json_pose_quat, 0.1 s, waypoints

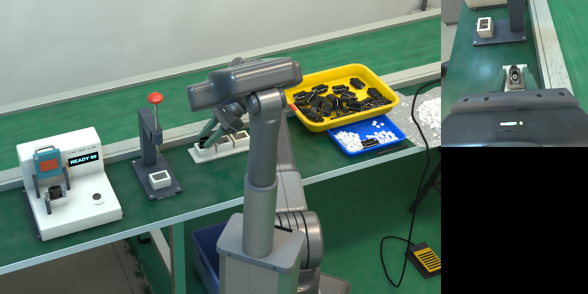R 593 418 56, -52 51 -68, 70 71 0, 35. Camera -978 -248 1430, 72 28 -63, 37 -93 1
{"arm": {"position": [0.593, 0.418, 0.056], "rotation": [0.367, -0.350, -0.849, -0.151], "gripper": 0.035}}

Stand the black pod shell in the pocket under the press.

{"arm": {"position": [0.594, 0.418, 0.057], "rotation": [0.361, -0.350, -0.851, -0.150], "gripper": 0.017}}
